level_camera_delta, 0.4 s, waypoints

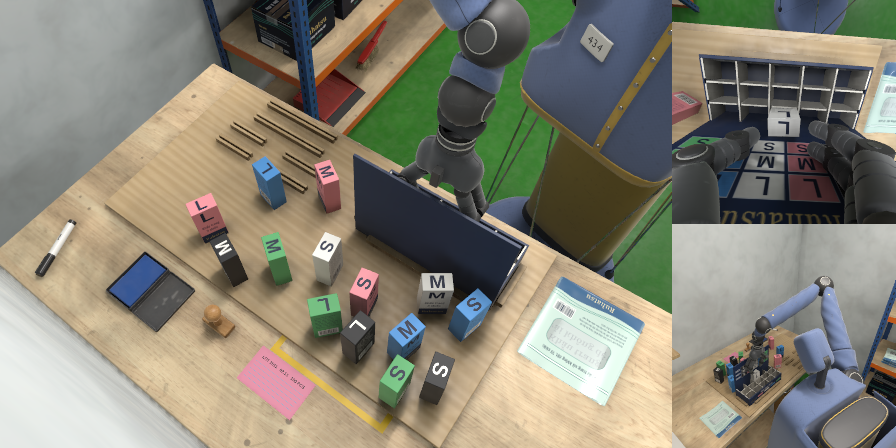R 138 840 515, -6 99 -10, 81 -1 -59, 63, tips 0 -43 177, 15 41 178, -15 43 178. Base. Camera 1916, -4 86 51, 100 5 0

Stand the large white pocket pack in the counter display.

R487387496500500500502t500499500i500502500m500501500 B500500500
